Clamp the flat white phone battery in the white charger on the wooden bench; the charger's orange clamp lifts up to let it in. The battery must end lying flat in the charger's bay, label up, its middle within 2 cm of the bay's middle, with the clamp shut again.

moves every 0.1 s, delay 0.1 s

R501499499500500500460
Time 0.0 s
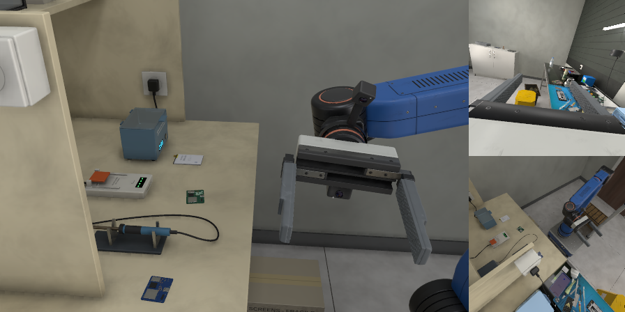C528 R530569331485507401401494514128

R497499504501501499460
R490501512502503498460
R481503523504507495500
R473506533505510493463
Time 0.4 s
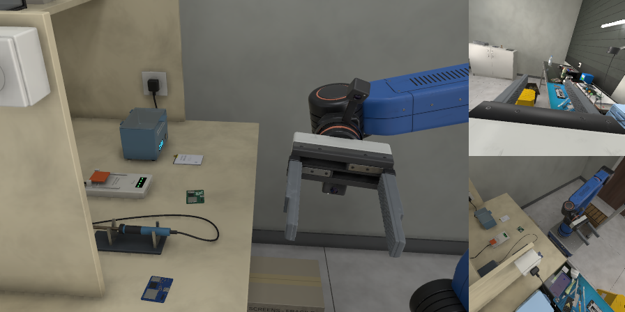C528 R527570334483509402402496517088

R467507540506511492500
R463509544507512491500
R462509545507512491500
R463508545507513491500
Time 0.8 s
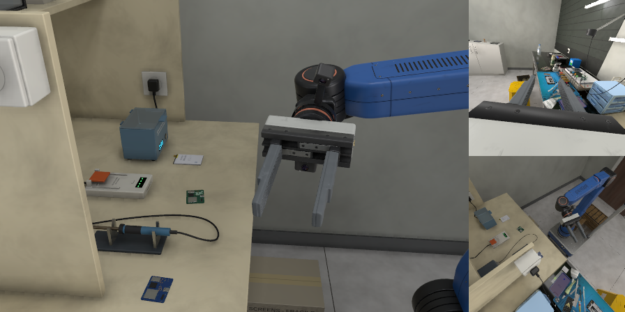C528 R512574351470520407405505532062

R463509545507513491500
R464508546508513491500
R463509546508513491500
R463508546507513491500
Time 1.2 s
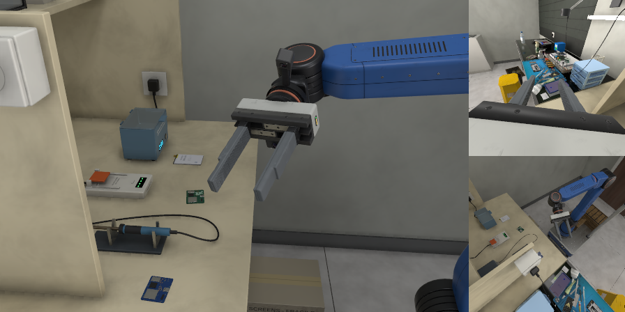C528 R497578370458534416413513548062

R463508547507513491500
R464508547507513491500
R464509547508514491500
R464510547508514490500
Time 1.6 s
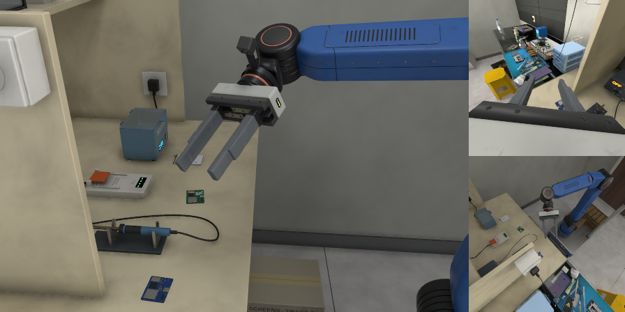C528 R481582389450548428425518563062

R465509547508515490500
R466509546508515490500
R468509543509515490500
R469509542509515490500
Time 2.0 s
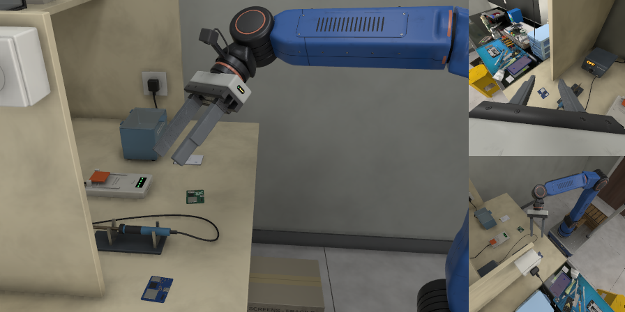C528 R466586408446563444442519579062

R470509542508515491500
R468509543507514493500
R467510544506513495500
R466510545506512497500
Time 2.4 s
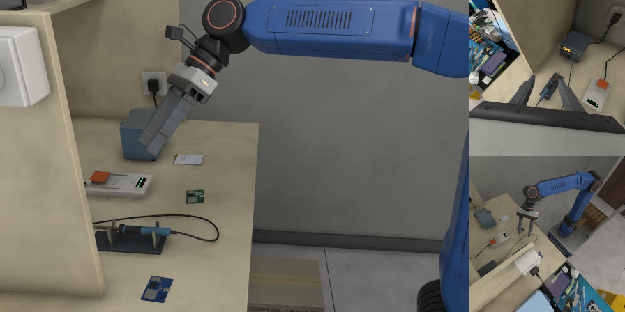C528 R453591425445574462460517590062

R465511545505512498500
R465511546505513498500
R465512546505513498500
R466512545506513499500
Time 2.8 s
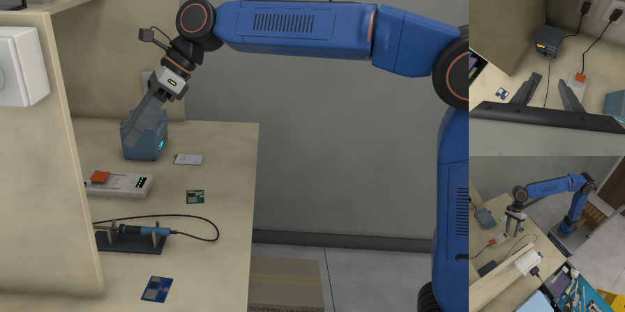C528 R438596444443579477477512596062

R466513545506514498500
R467512545506515498500
R470512540506514498500
R476509532505511499500
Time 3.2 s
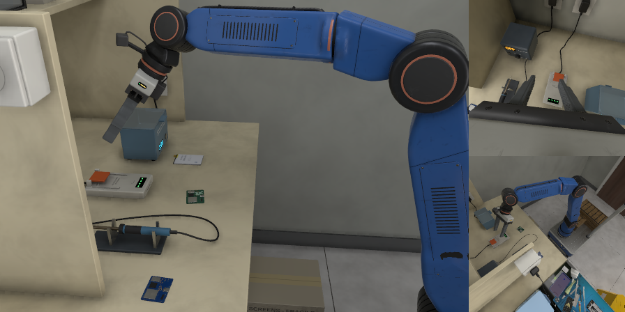C528 R424603463443582493496505600062

R483505522504508500500
R489503514503505500500
R495500506502503500500
R498499502
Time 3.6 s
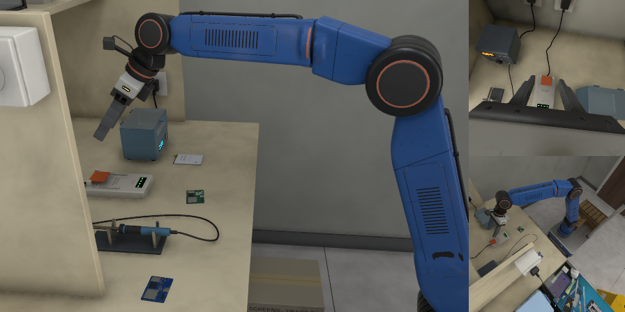C528 R417606471444583503505500600062

hold
hold
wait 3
R501497498
R502495498
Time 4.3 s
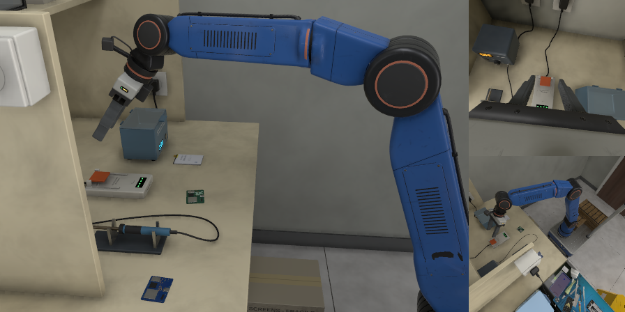C528 R417606472444583503506500600062

hold
hold
hold
R500507499
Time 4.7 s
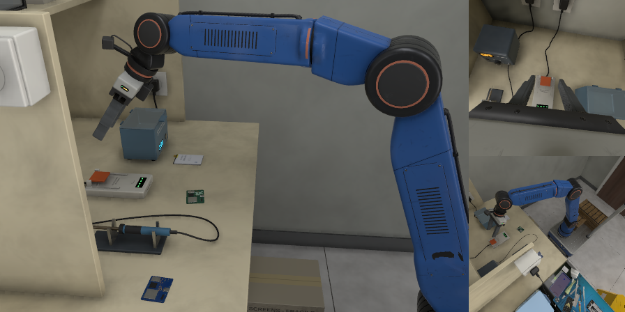C528 R417605471444583503506500600062

R498517499
R497527500
R496531500
R496534500
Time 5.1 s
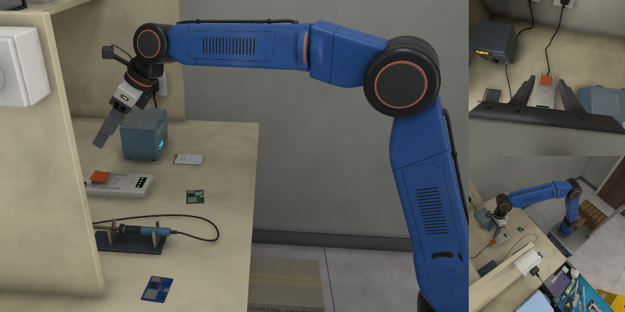C528 R416612471444583503506500600062

R496534500
R496531500
R496529500500499500500
R497523500
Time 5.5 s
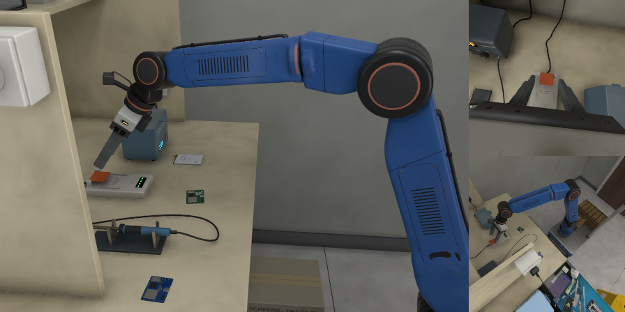C528 R415627472444583503506500600062

R497518500
R497513499
R498509499
R500503500
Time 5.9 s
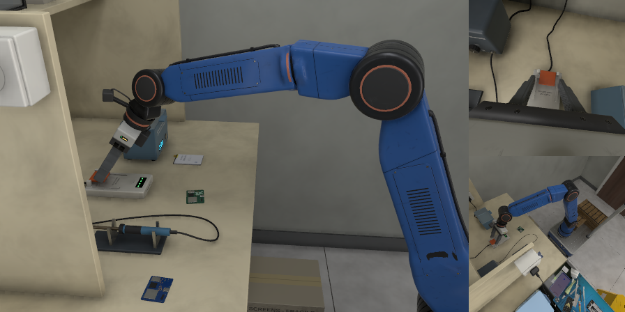C528 R413636472444583503505500600062

hold
hold
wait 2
R500499499500500500483
R499500500
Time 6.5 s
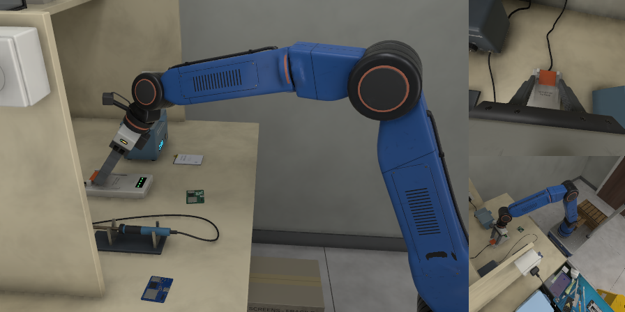C528 R413637472444583503505500600062

hold
hold
hold
hold
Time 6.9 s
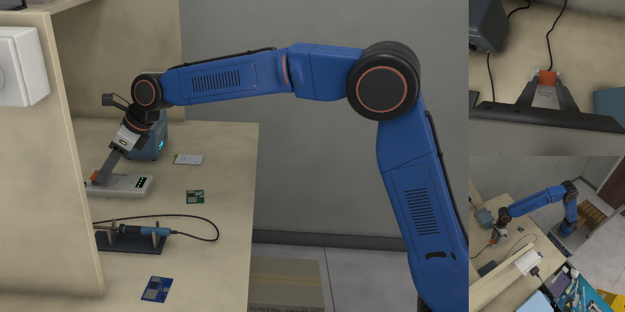C528 R412638472444583503505500600045

hold
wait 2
R500494499
R500491499500500498500
R499488500500500497500
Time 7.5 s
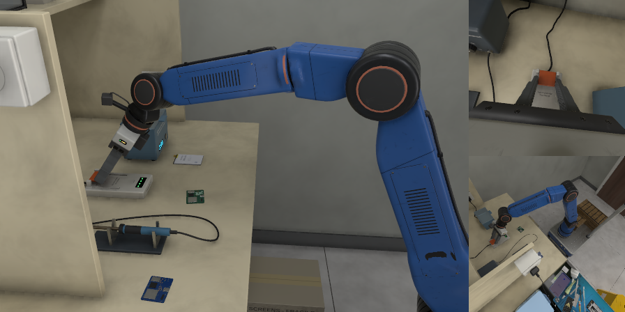C528 R412637472445583503505500600046

R497487500500500497500
R495486500500500497500
R493486500500501497500
R490488500500500496500
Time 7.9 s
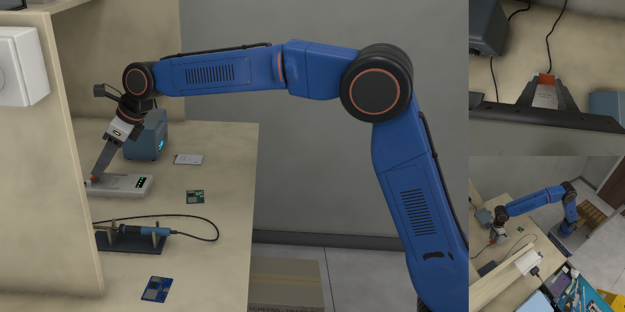C528 R410633472449586503505500600046

R489489500500500496500
R490492500500500497500
R493494500
R496496499
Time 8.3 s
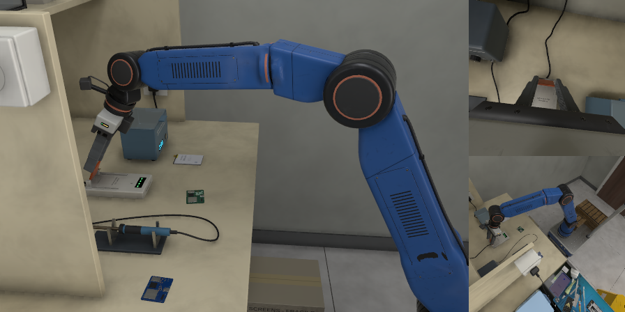C528 R406630473454588503506500600046

R499497499500500500500
hold
hold
R500498499500500500526
hold
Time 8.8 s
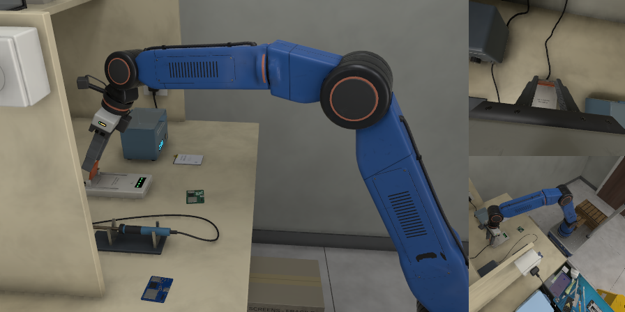C528 R406629473454589502505500600046

hold
hold
hold
hold
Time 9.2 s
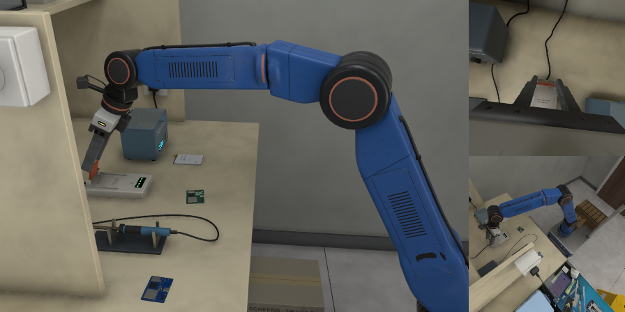C528 R405629473454589502505500600066

hold
hold
R510495498501501501500
R521493497
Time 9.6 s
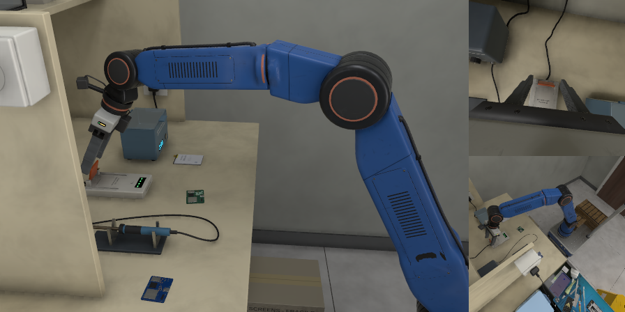C528 R405629473454589502505500600072

R534489499501500502500
R541491503500500502500
R548492510500501502500
R551495517
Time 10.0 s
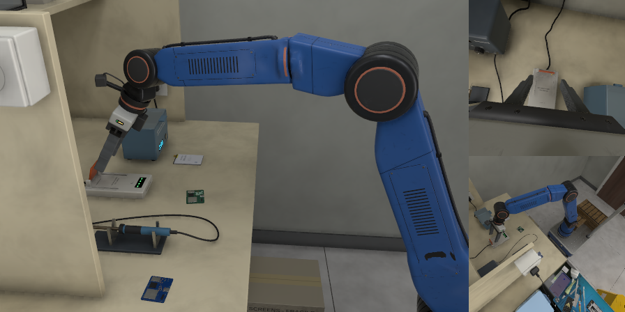C528 R417627473451587503506500600072

R552497521500500501500
R551498522
R550501524
R548503526501500500500
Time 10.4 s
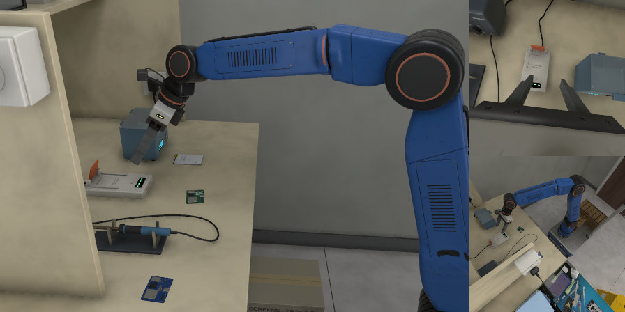C528 R438626482449586503507500600072

R546508528501500501500
R544511530
R541515532500500501500
R537516531
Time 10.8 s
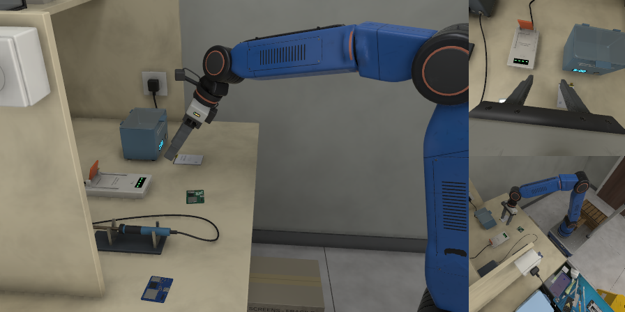C528 R456630494448585504506500600072

R530515527
R523512521501501500500
R515508514
R510504508
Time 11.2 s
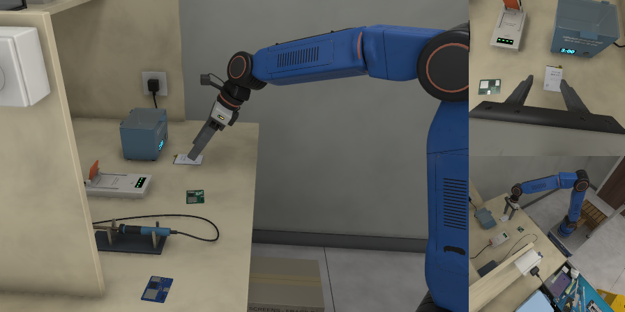C528 R468637506447584503507500600072

R504500503
R502498501
hold
hold
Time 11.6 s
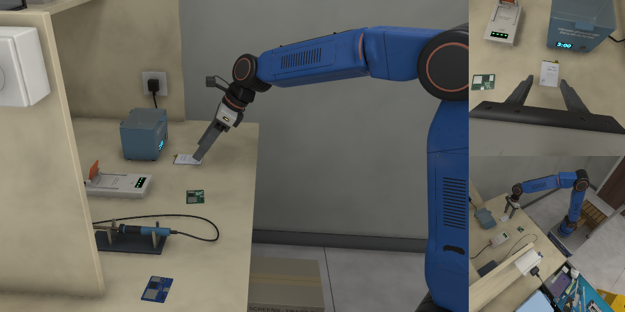C528 R471638508447585504507500600072

hold
R497503502500499500500
R494508505
R493512506500499500500
R496509503
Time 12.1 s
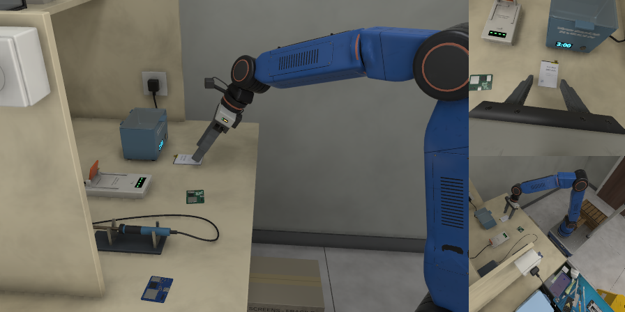C528 R470641510447585504506500600072

R497507501
R498506500
hold
R501500499
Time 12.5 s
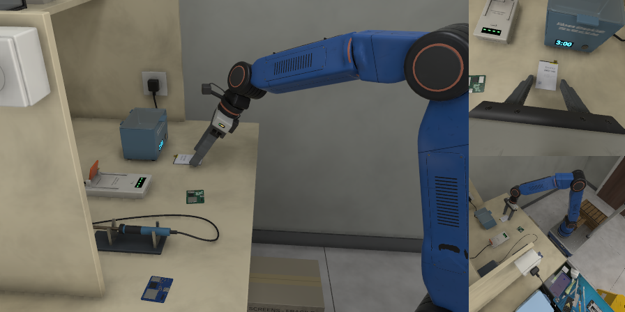C528 R468645511447585503506500600072

hold
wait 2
R501498499500500500460
R501498499500499500460
R501498499500499500460
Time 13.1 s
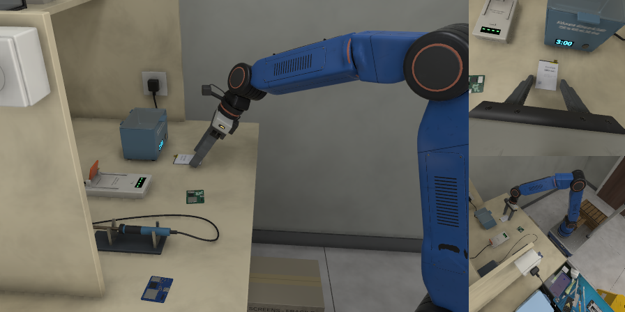C528 R468645511447585503506500600072

hold
R501498499501500500460
R500498499501500500490
R500498499500500500490
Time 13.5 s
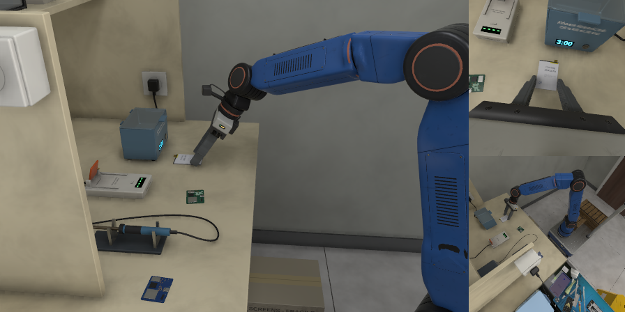C528 R468645511447584503505500600055

R501498500500500500490
R501498500
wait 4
R501489498
R502479496
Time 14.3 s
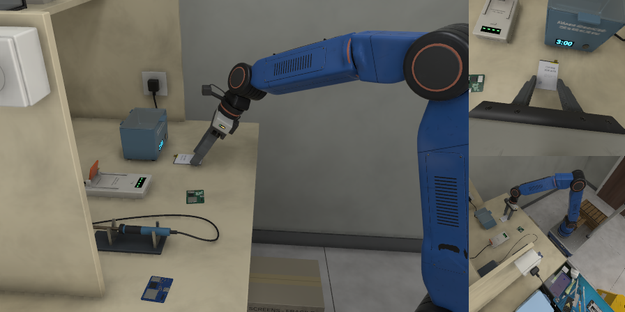C528 R468645511447585503505500600055

R505470487
R507467476501501500500
R509468463502501499500
R507474455
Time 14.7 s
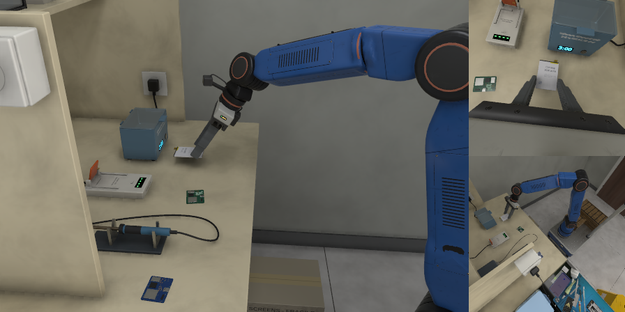C528 R469635506447584504506499600055

R495482453501500499500
R480489455501500499500
R466496461
R459501467501499500500
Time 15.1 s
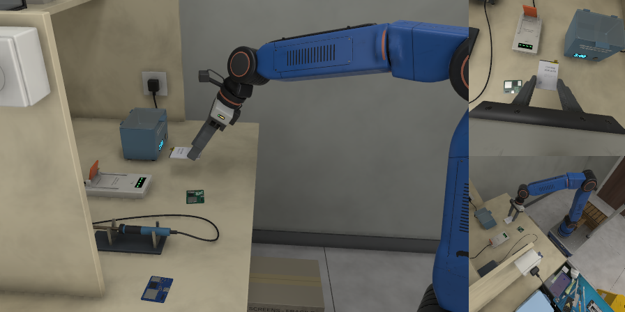C528 R468628488448585507507496600055

R454505472501499500500
R454505475501500501500
R457507481501500501500
R461506487501500501500
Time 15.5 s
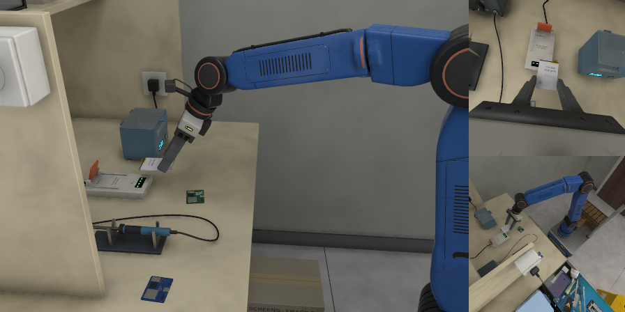C528 R450631475450586508506494600055

R463507493
R466507496
R472505499
R480503500
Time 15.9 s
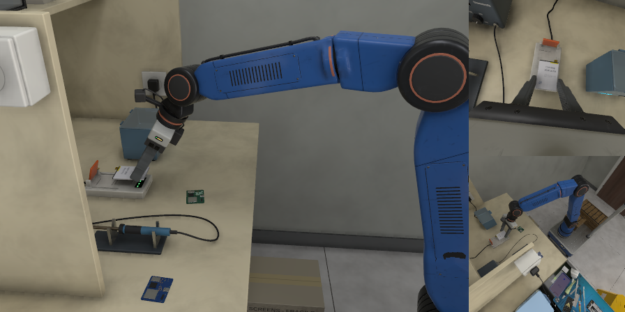C528 R434634472450586509506494600055

R488501500
R493500500
hold
R499498499
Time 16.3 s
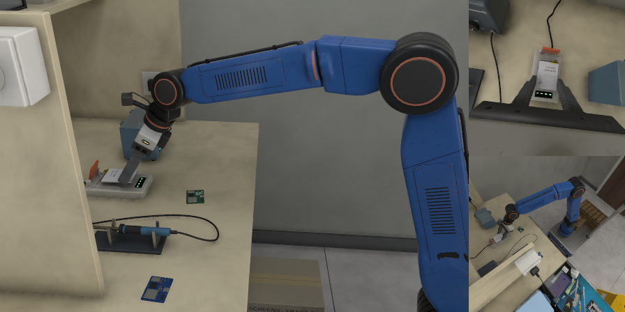C528 R428636472449586509506494600055

hold
hold
hold
R498500500502500500500
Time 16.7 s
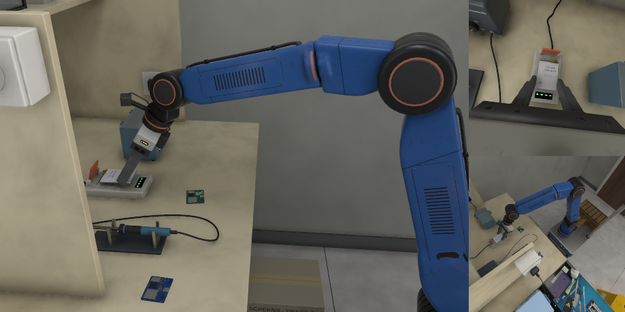C528 R427636472449586509506494600055

R494503500504500499500
R494505499
R498503499
R500501498
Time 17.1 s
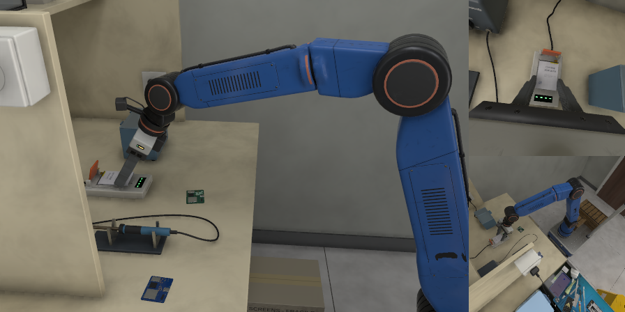C528 R425638472450586512506490599055

R499500497499500501500
R499501498497500502500
R501502499495500502500
R501501500496500502500
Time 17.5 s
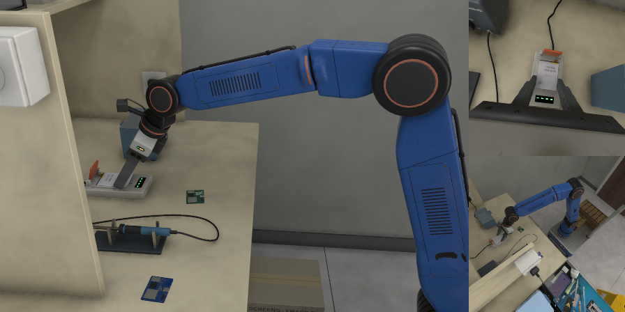C528 R425639471448585509506493600055

hold
hold
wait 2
R501498499500500500500
hold
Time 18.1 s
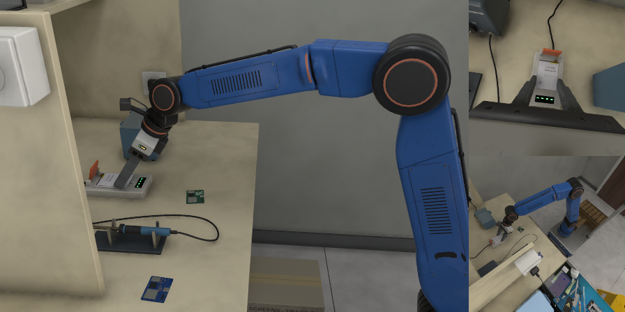C528 R425640471447585507507497600055

hold
hold
R501498499500500500500
hold
